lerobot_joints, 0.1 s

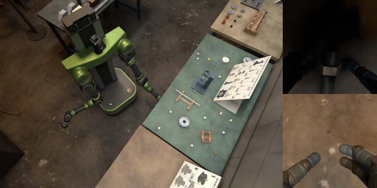R joints 102 -6 92 38 -41 96, 2 -697 174, -26 -43 -87, -69 71 -15, 30, tips 0 -24 145, 12 23 146, -12 23 146. L joints 17 18 41 39 -77 57, 486 275 20, 0 0 -100, -2 -100 0, 51, tips 0 35 145, 12 -34 146, -12 -32 146. Torso joints 55. Base. Camera 899 -258 2042, -32 24 -92, 64 77 -2
{"right_j1.pos": 102.0, "right_j2.pos": -5.9, "right_j3.pos": 91.7, "right_j4.pos": 38.2, "right_j5.pos": -41.0, "right_j6.pos": 96.0, "right_grip.pos": 24, "right_thumb_x.pos": 0.0, "right_thumb_y.pos": -24.0, "right_thumb_z.pos": 145.4, "right_index_x.pos": 11.5, "right_index_y.pos": 22.9, "right_index_z.pos": 146.1, "right_middle_x.pos": -11.5, "right_middle_y.pos": 22.9, "right_middle_z.pos": 146.1, "left_j1.pos": 17.1, "left_j2.pos": 18.0, "left_j3.pos": 41.1, "left_j4.pos": 38.9, "left_j5.pos": -77.2, "left_j6.pos": 56.8, "left_grip.pos": 40, "left_thumb_x.pos": 0.0, "left_thumb_y.pos": 35.0, "left_thumb_z.pos": 145.2, "left_index_x.pos": 11.5, "left_index_y.pos": -33.7, "left_index_z.pos": 145.9, "left_middle_x.pos": -11.5, "left_middle_y.pos": -32.3, "left_middle_z.pos": 146.2, "t1.pos": 54.9, "forward.pos": 0.0, "left.pos": 0.0, "turn_left.pos": 0.0}

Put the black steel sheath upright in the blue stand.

{"right_j1.pos": 102.0, "right_j2.pos": -5.9, "right_j3.pos": 91.7, "right_j4.pos": 38.2, "right_j5.pos": -41.0, "right_j6.pos": 96.0, "right_grip.pos": 24, "right_thumb_x.pos": 0.0, "right_thumb_y.pos": -24.2, "right_thumb_z.pos": 145.4, "right_index_x.pos": 11.5, "right_index_y.pos": 23.3, "right_index_z.pos": 146.2, "right_middle_x.pos": -11.5, "right_middle_y.pos": 23.3, "right_middle_z.pos": 146.2, "left_j1.pos": 17.2, "left_j2.pos": 16.9, "left_j3.pos": 42.8, "left_j4.pos": 38.8, "left_j5.pos": -77.7, "left_j6.pos": 57.1, "left_grip.pos": 37, "left_thumb_x.pos": 0.0, "left_thumb_y.pos": 31.6, "left_thumb_z.pos": 144.9, "left_index_x.pos": 11.5, "left_index_y.pos": -31.0, "left_index_z.pos": 146.3, "left_middle_x.pos": -11.5, "left_middle_y.pos": -31.6, "left_middle_z.pos": 146.2, "t1.pos": 54.9, "forward.pos": 0.0, "left.pos": 0.0, "turn_left.pos": 0.0}
